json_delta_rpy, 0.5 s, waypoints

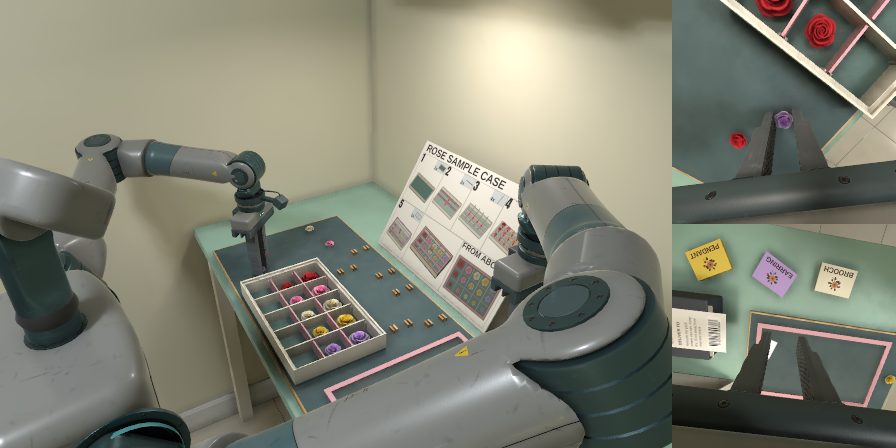R 627 -255 173, 0 0 -100, -99 13 0, 34. L 492 396 32, 0 0 -100, -80 -60 0, 23. Base. Camera 76 -582 727, 48 73 -49, 82 -57 -5

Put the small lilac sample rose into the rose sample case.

{"right": {"position": {"x": -0.3, "y": -0.1, "z": 0.2}, "rotation": {"roll": 0.1, "pitch": 0.0, "yaw": 0.0}}, "left": {"position": {"x": -11.1, "y": -50.2, "z": 51.4}, "rotation": {"roll": 0.1, "pitch": -0.1, "yaw": 0.0}, "grip": 0.12}}
